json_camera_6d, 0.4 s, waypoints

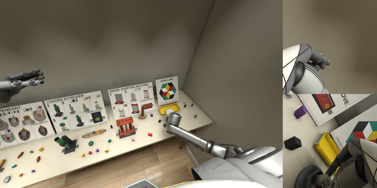R 267 218 867, 41 56 72, -29 -67 69, 1, tips 16 37 133, 18 62 135, 7 48 68, -11 46 61. L -440 -75 401, 72 -46 52, 69 39 -61, 104, tips 9 10 133, 25 -112 135, 7 -113 135, -11 -113 131. Base. Camera 800, 0 -74 -67
{"right": {"position": [0.267, 0.218, 0.867], "rotation": [-0.864, 0.489, 0.118, -0.285, -0.669, 0.686], "gripper": 0.001, "thumb": [0.016, 0.037, 0.133], "index": [0.018, 0.062, 0.135], "middle": [0.007, 0.048, 0.068], "ring": [-0.011, 0.046, 0.061]}, "left": {"position": [-0.440, -0.075, 0.401], "rotation": [-0.077, -0.799, -0.597, 0.686, 0.391, -0.613], "gripper": 0.104, "thumb": [0.009, 0.010, 0.133], "index": [0.025, -0.112, 0.135], "middle": [0.007, -0.113, 0.135], "ring": [-0.011, -0.113, 0.131]}, "base": [0.000, 0.000, 0.000]}

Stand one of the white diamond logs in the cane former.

{"right": {"position": [0.267, 0.227, 0.875], "rotation": [-0.864, 0.489, 0.118, -0.285, -0.670, 0.685], "gripper": 0.000, "thumb": [0.017, 0.047, 0.130], "index": [0.019, 0.053, 0.132], "middle": [0.007, 0.048, 0.068], "ring": [-0.011, 0.045, 0.061]}, "left": {"position": [-0.439, -0.075, 0.400], "rotation": [-0.077, -0.798, -0.597, 0.686, 0.392, -0.613], "gripper": 0.104, "thumb": [0.009, 0.010, 0.133], "index": [0.025, -0.112, 0.135], "middle": [0.007, -0.113, 0.135], "ring": [-0.011, -0.113, 0.131]}, "base": [0.000, 0.000, 0.000]}
